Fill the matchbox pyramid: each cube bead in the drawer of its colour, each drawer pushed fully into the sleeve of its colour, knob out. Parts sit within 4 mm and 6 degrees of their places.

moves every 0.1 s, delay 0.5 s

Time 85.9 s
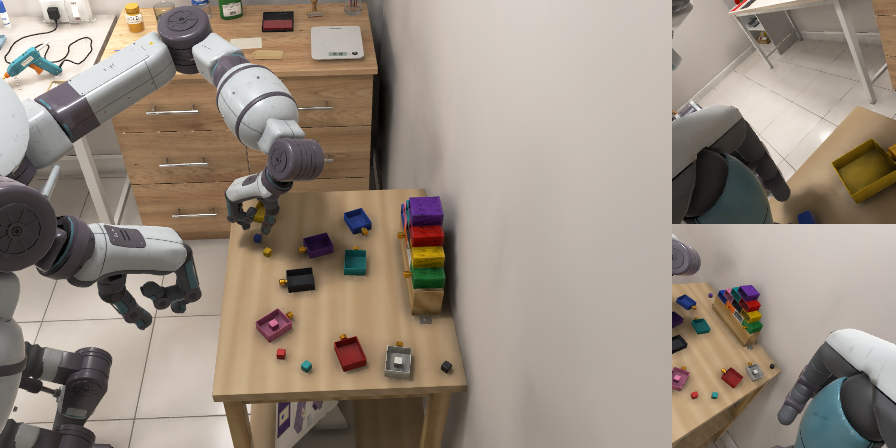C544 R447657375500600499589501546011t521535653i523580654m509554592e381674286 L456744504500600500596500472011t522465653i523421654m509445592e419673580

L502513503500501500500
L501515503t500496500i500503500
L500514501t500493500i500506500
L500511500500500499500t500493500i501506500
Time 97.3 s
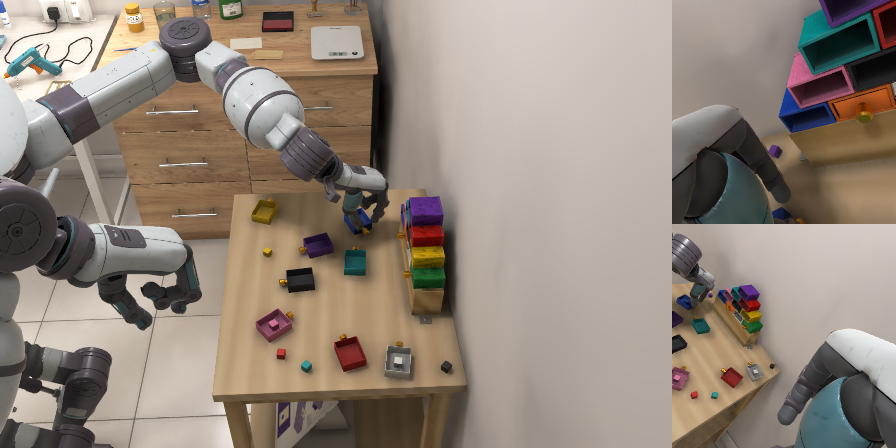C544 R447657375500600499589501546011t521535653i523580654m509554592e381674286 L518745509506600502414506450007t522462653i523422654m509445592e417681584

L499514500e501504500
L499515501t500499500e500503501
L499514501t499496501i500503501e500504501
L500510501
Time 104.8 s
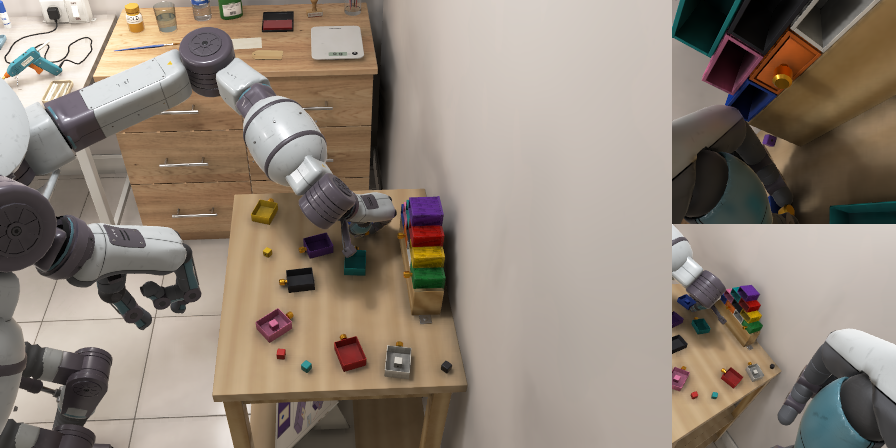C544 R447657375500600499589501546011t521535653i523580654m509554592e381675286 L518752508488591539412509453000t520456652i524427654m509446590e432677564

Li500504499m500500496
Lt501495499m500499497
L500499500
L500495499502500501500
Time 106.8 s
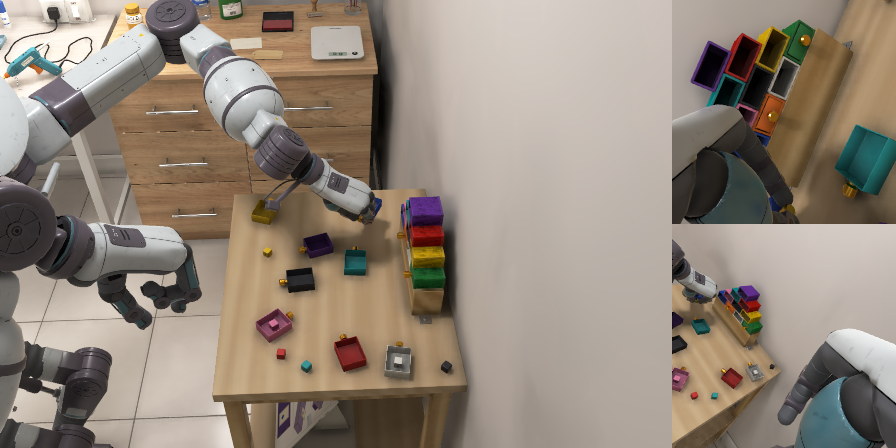C544 R447657375500600499589501546011t521535653i523580654m509554592e381674286 L514739505525589539408510538000t521455653i524427655m509444579e411671588

L496495499498525500500
L497495499498524500500e496519507
L498496500499524501500e502527505
L499495500500526502500e507525500
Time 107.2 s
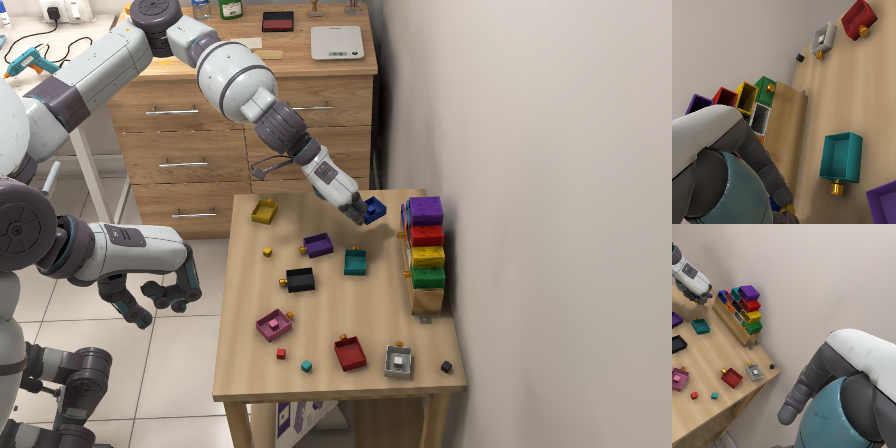C544 R447657375500600499589501546011t521535653i523580654m509554592e381674286 L510736503540589521439509579000t521455653i524427655m509444579e399672597

L506494499500523502500e514516493
L516496498500516502500
L520498498500509502500
L517500499
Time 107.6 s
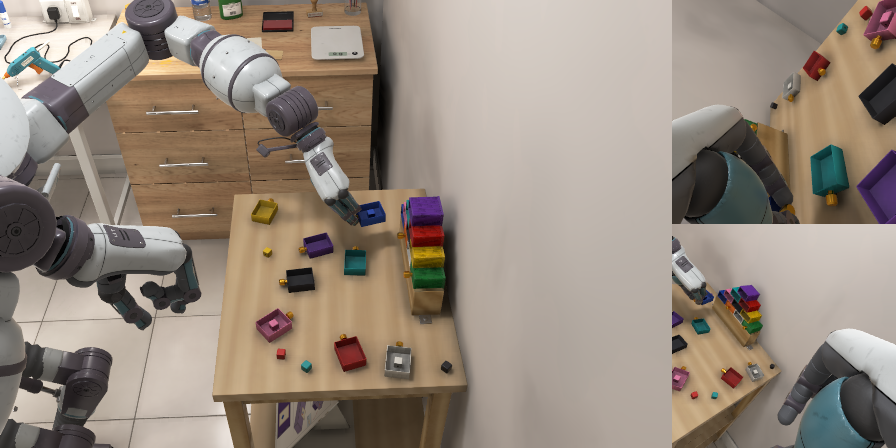C544 R447657375500600499589501546011t521535653i523580654m509554592e381675286 L509734502545589506467510594000t521455653i524427655m509444579e396675600

L510500501
Lt502489497i502510497
Lt501494498i501506498
Lt501495499i501505499
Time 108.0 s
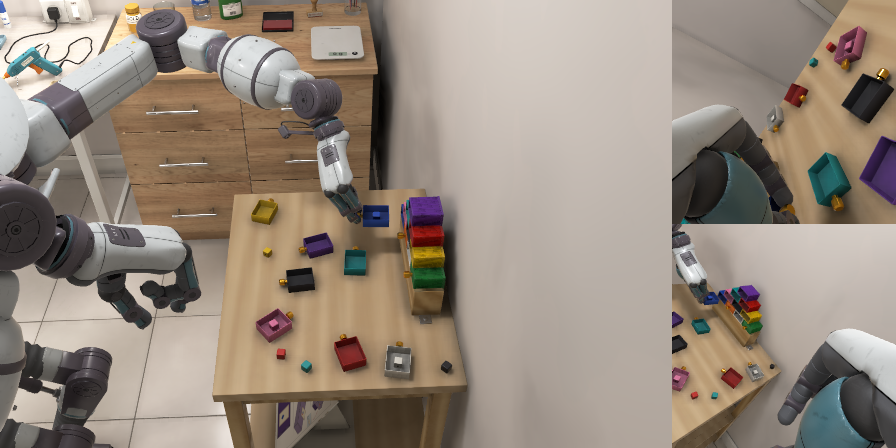C544 R447657375500600499589501546011t521535653i523580654m509554592e381674286 L513732501543590492499509600000t521455653i524427655m509444579e401683598

Lm500500501
L502501500499499499500
L505501500497499499500
L506501500497499499500
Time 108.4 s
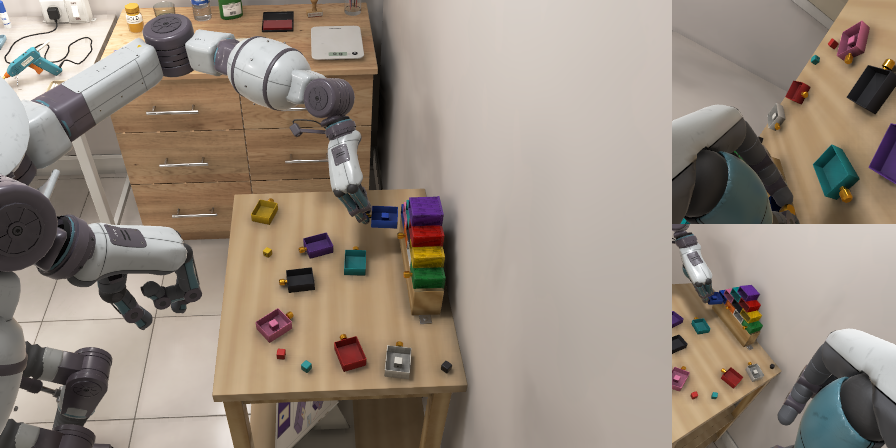C544 R447657375500600499589501546011t521535653i523580654m509554592e381674286 L516732502542590491501509600000t521455653i524427655m509444579e405684596

L506500499
L504500501
L503500503
L503500502500497500500
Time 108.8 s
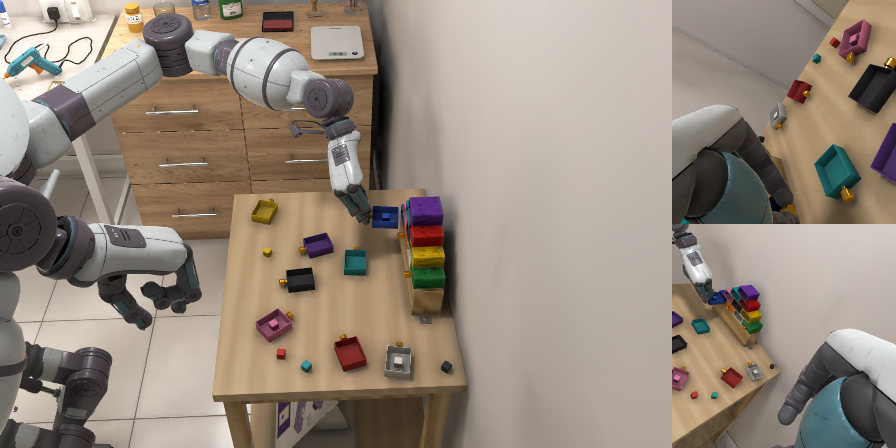C544 R447657375500600499589501546011t521535653i523580654m509554592e381674286 L517732501543590491500510599000t521456653i524427655m509444579e404684596

L503500496500493500500e500492499
L502500494500493500500e500491499
Le499494500
hold
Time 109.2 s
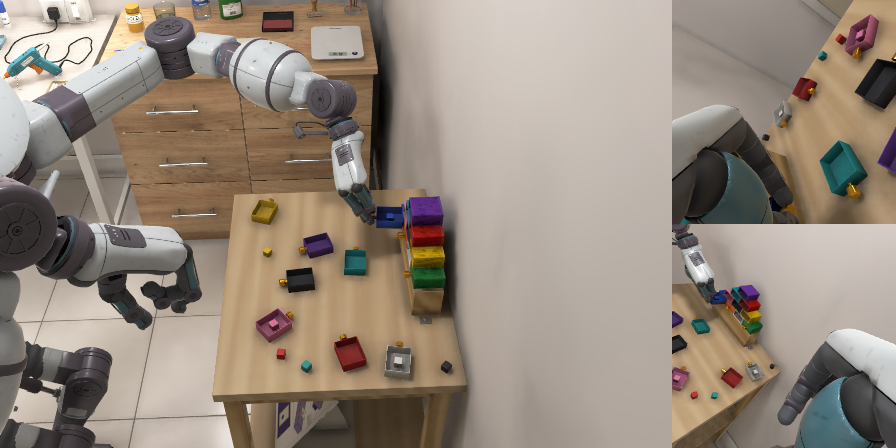C544 R447657375500600499589501546011t521535653i523580654m509554592e381674286 L519732501544589489499512599000t521456653i524427655m509444579e405686595

hold
hold
hold
L504500499499498500500
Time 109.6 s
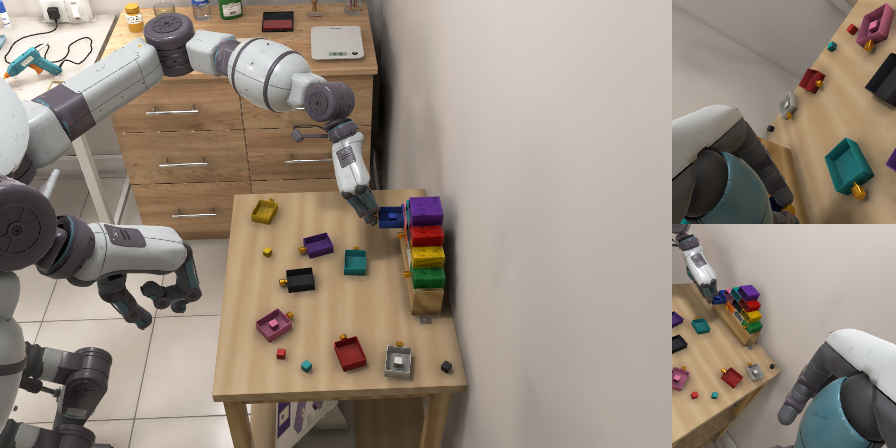C544 R447657375500600499589501546011t521535653i523580654m509554592e381674286 L520732501544589492492512599000t521456653i524427655m509444579e405684595

L510500498497497500500
L515500499498497500500
L518501500
L519500500500500500500
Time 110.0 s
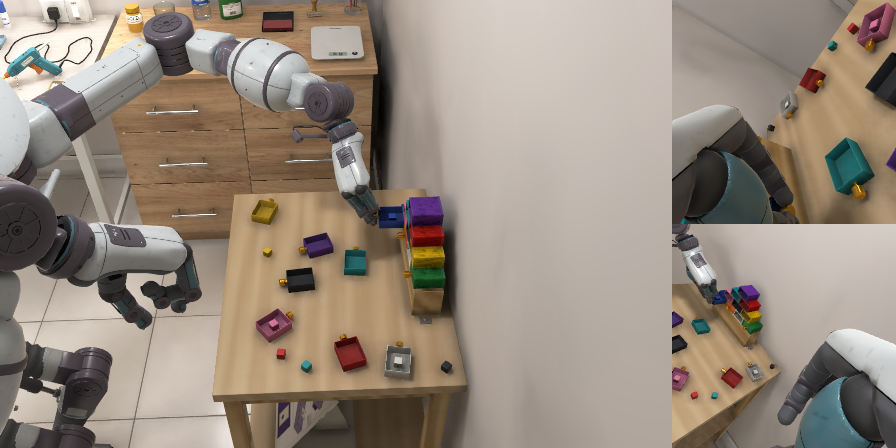C544 R447657375500600499589501546011t521535653i523580654m509554592e381675286 L520732501544589493492512599000t521456653i524427655m509444579e405683595

L518500500
L514499500e510499491
L510500500t501496499i500505499e506497494
L507500501t500499500i500502500
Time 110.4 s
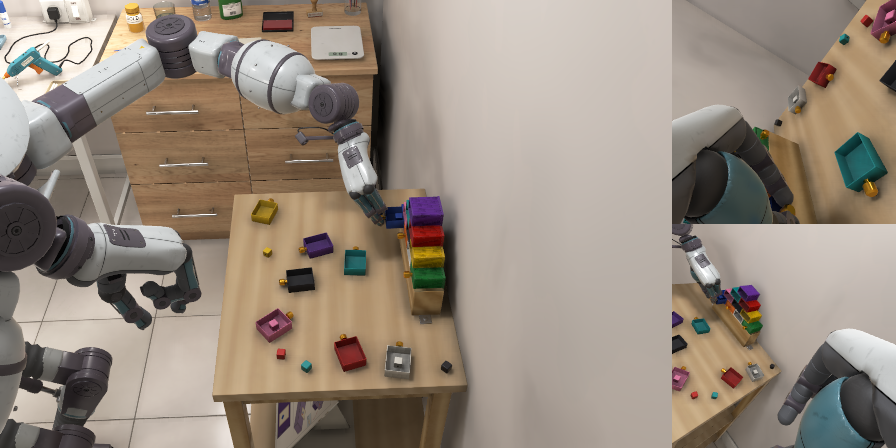C544 R447657375500600499589501546011t521535653i523580654m509554592e381675286 L524732501544589492488515598000t521456653i524427655m509444579e407684594

L505501500t500501500i500499500
L503500500
Lt500501500i500499500
Li500499500
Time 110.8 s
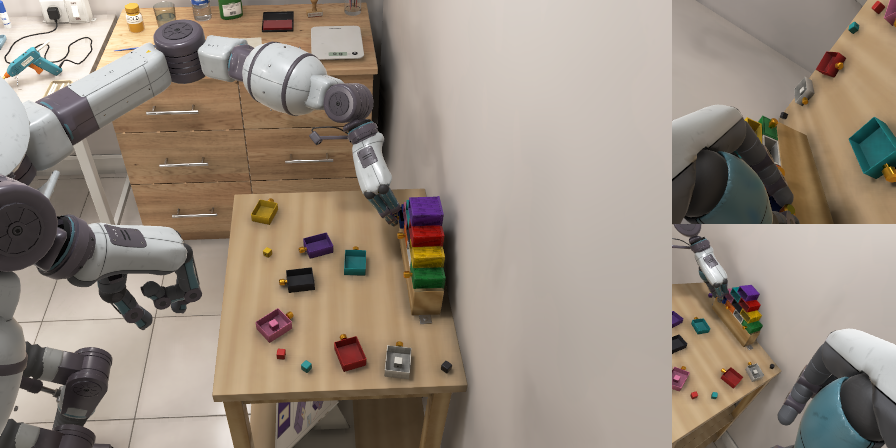C544 R447657375500600499589501546011t521535653i523580654m509554592e381674286 L531732501544589492489515598000t521456653i524427655m509444579e412685590

Lt500503500i500497500
Lt500508500i499494500m500500502
Lt500509500m500503505
Lt500505500m500501509
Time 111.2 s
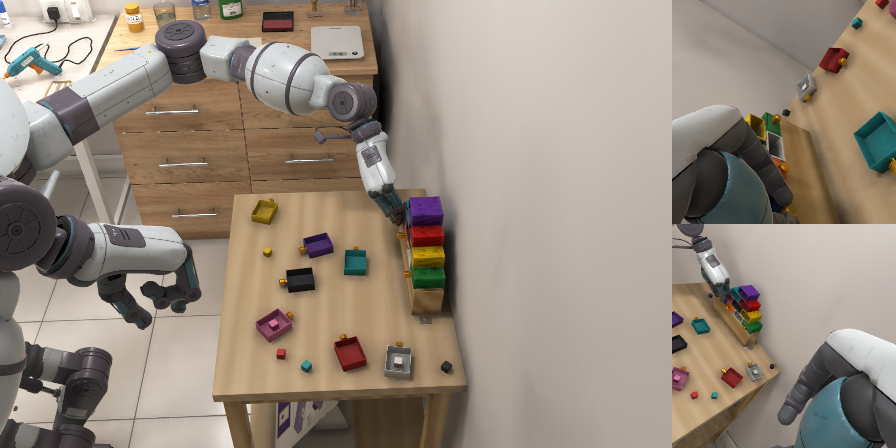C544 R447657375500600499589501546011t521535653i523580654m509554592e381675286 L533732501544589492488515598002t521457653i524425655m509444579e413685589

Lm500500505
Lt500499500i499499499m500500503
Lm500500503
R500501501t500502500 L499500500
R501504504500502500500t500501500i500501500 L493499500m500500503
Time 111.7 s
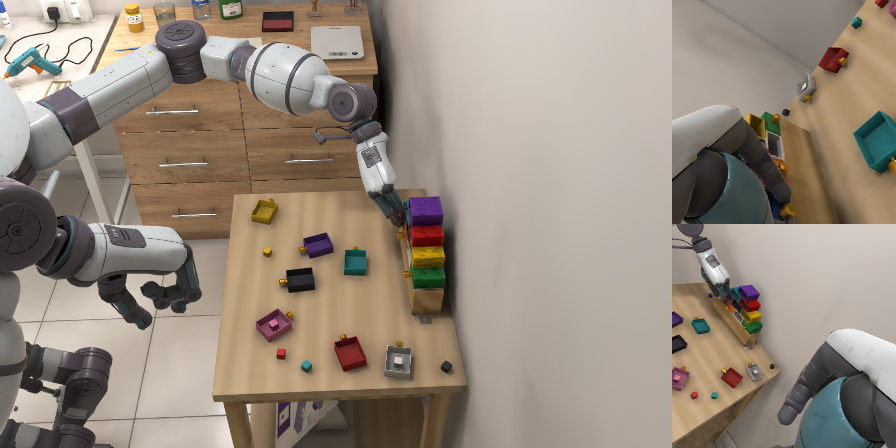C544 R447657375500600499589501546011t521535653i523580654m509554592e381675286 L533732501544589492488515598011t521465653i524420655m509446583e413685589

R503509508499504499500t500502500i499500500m500500499 L486497501m500500503
R506518516497508498500t500501500i500501500m500500501 L478490507500498501500i500501500
R510526524496512498500t500501500i500497500 L473482514500495503500e478486517
R512534531496516498500t500501500i500500501m500500499 L473472523501492505500e473478519
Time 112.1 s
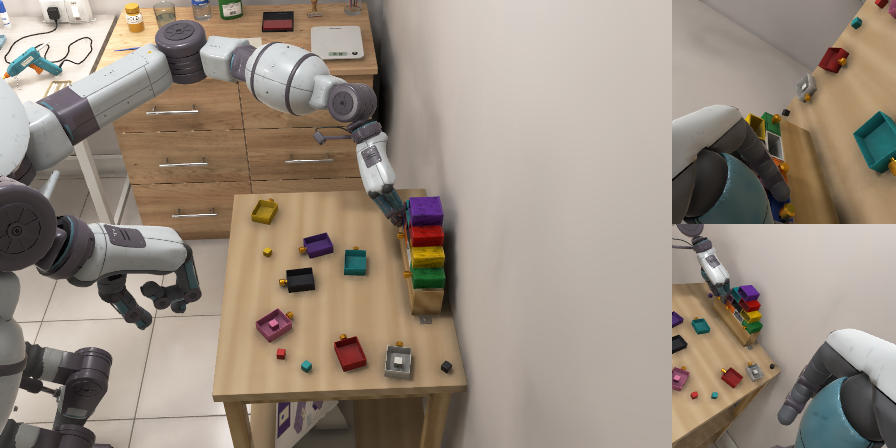C544 R447657375500600499589501546011t521535653i523580654m509554592e381675286 L533732501544589492488515598011t521465653i523420654m509446589e413685589

R514540535495519497500i500500501m500500498 L475466531501490506500e471478518
R516543537494520497500i500499500m499500500 L476463534500488507500e469480518
R516543538493520497500t500501500i500497499 L476463535500488507500e472482515
R516542538493519498500t499500500i500498500m500500501 L476462535500488507500e473487514
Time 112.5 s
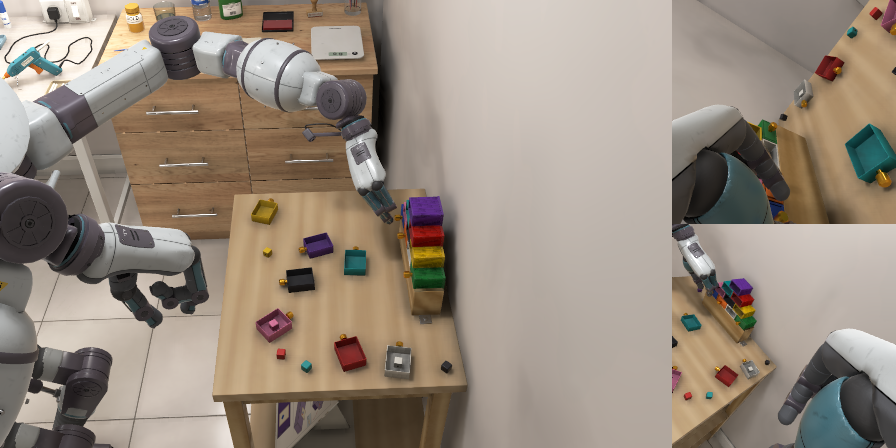C544 R449662379501600497592500539010t522537653i523581654m509554593e383674287 L526730502543590493486514598011t521465653i523419654m509446592e409684592

R516543538493519499500 L476462536500488507500e475497514
R516543538493520499500e553487547 L476462535499488508500e478503513
R517543539493520499500e546476551 L477463536499488508500e481505512
R517542538493520500500e540467555 L477463536499488507500e482507510
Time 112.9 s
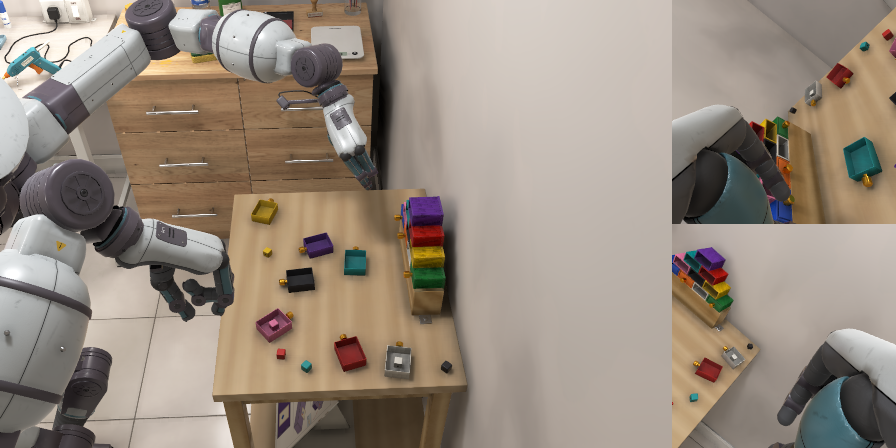C544 R454677392503599490599499516009t522538653i523580655m509554592e395671293 L516717513538593499472513595011t521465653i523420654m509446592e396675600

R516542537493520500500e537467561 L476462536499488507500e484505509
R516542538493519500500e534466567 L476462536499489507500e486503507
R517542537493519501500e531471571 L476462536499489507500e487500506
R518542537494520502500e527474574 L476463536498488507500e489502505
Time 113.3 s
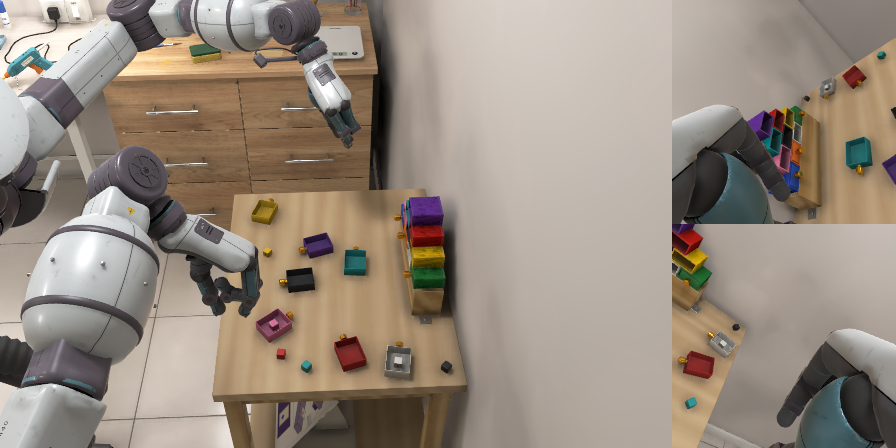C544 R461697409500598479599496484007t521538653i523578655m509554593e416667310 L503699530527596504453510588011t521465653i523420654m509446592e385673606

R518542536494520502500e523479577 L476462536498488507500e491501505
R518541536494519502500e520485578 L476462536497488506500e493500503
R517541536495518503500e520500573 L476462536497488506500e494497501
R515537532496517503500e519515560 L478466533498489506500
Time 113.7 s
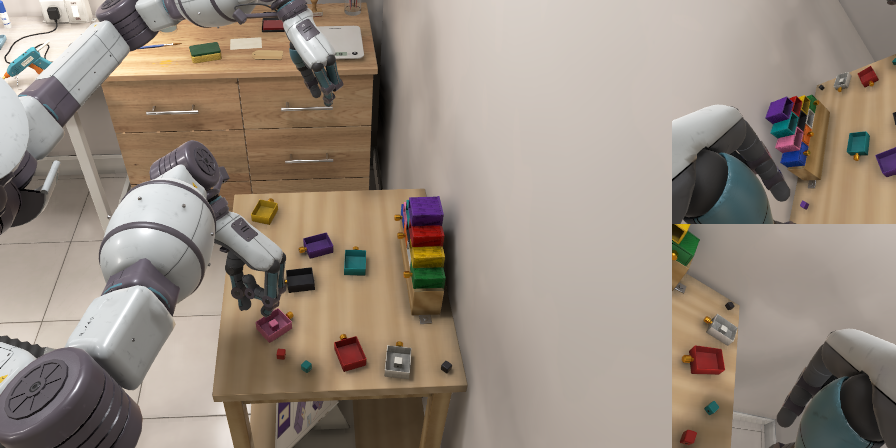C544 R467715425492595470590494457007t521538653i523578655m509554593e432653336 L492684546517598505438506578011t521465653i523420654m509446592e378675610

R513531526497514502500e517523546 L482469528498491505500e498498500
R509522517498510501500 L487478520498493504500e503500499
R506514511499506501500 L492486512499496503500e502499499
L496494505
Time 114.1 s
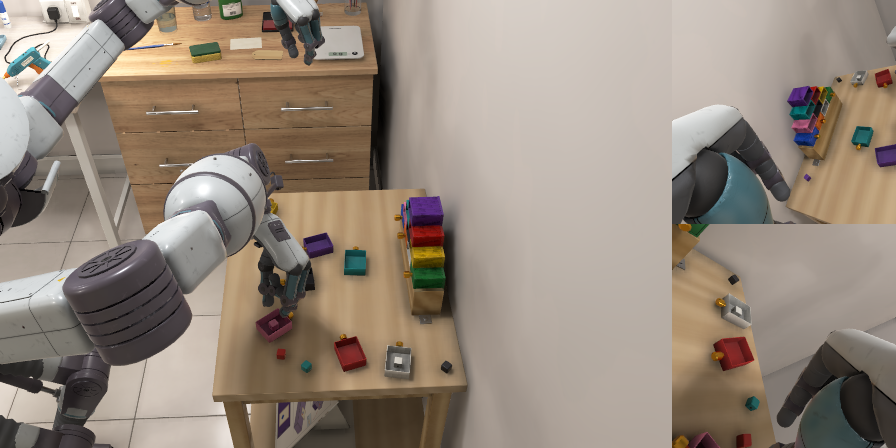C544 R473731438481592465576492436007t521538653i523578655m509554593e442644368 L483670559508600504426504567011t521465653i523420654m509446592e373675612

R500501501
L500500500
R500500500
hold
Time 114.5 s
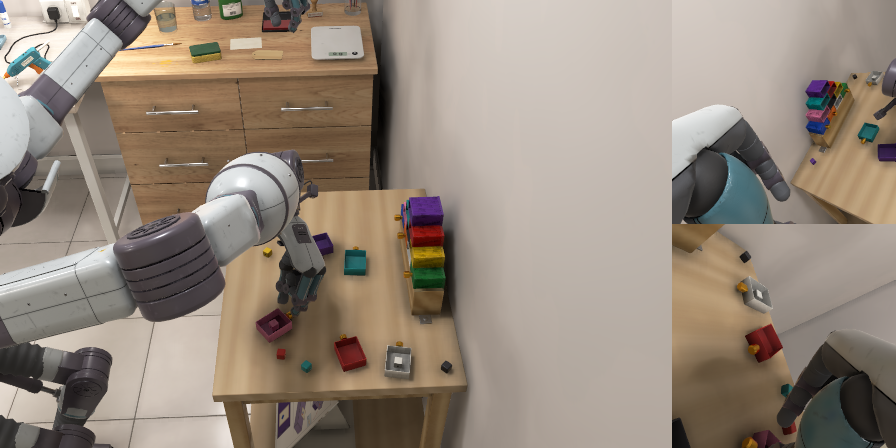C544 R478745450469589465560490421007t521538653i523578655m509554593e448652389 L474657571501600499417501555011t521465653i523420654m509446592e371675612

hold
R500504500
R499509501
R499514501
